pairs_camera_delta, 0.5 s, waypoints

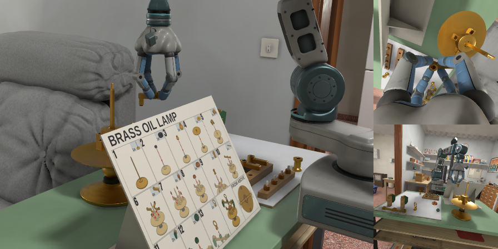R -71 -80 1166, -3 97 25, -61 -22 76, 21, tips 0 -21 157, 20 0 157, 0 19 157, -20 0 157. Base. Camera 498, 4 -96 -26

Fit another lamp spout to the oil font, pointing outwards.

position x=-45 y=+63 z=-49 rotation rx=-1.2 ry=+26.3 rz=+7.2 grip=-15 thumb thumb_x=+0 thumb_y=+10 thumb_z=-4 index index_x=-14 index_y=+0 index_z=-7 middle middle_x=+2 middle_y=-15 middle_z=-8 ring ring_x=+17 ring_y=+0 ring_z=-8
